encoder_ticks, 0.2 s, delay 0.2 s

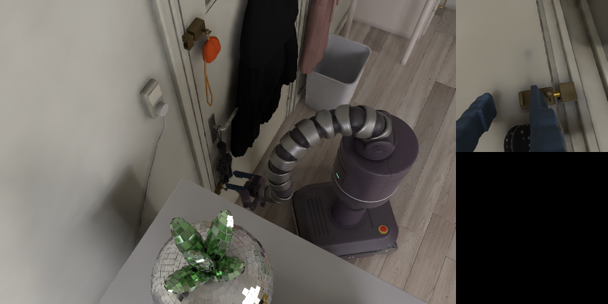R joints 13 35 -17 22 56 -24 4, 611 -109 527, 68 -50 -53, 59 80 0, 57. Torso joints 155. Camera 615 794 2515, -1 -48 -88, -99 12 -6
2193,2450,1855,2295,2681,1778,2093,57,155

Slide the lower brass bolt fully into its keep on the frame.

2127,2424,1792,2332,2829,1785,2219,116,155
